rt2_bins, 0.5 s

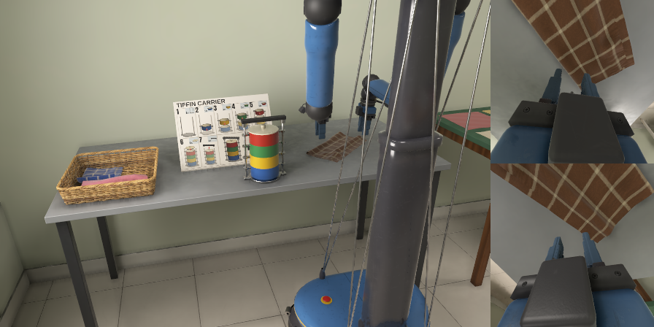R 461 -160 75, 1 8 -100, 100 -8 0, 40. L 477 43 75, 0 -4 -100, -100 8 0, 41. Base. Camera -1111 694 715, 89 -17 -42, -20 -98 -4

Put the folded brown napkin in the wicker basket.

0 109 149 124 135 128 58 147 151 112 125 125 129 59 145 128 128 128
